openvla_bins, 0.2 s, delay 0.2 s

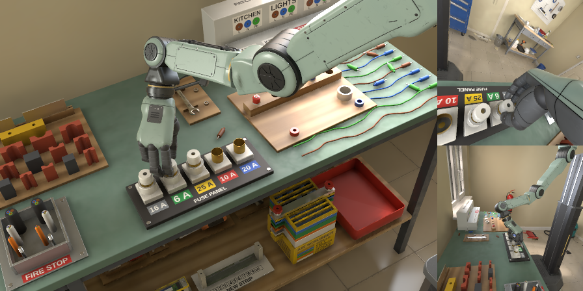R -120 40 1213, 6 70 71, -22 71 -67, 33, tips 20 30 148, 31 82 150, 8 82 150, -13 48 79. Base. Camera 975, -6 -70 -71

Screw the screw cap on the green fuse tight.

128 128 128 129 135 136 28 128 131 126 128 128 128 128 125 127 128 128 128 128 128 128
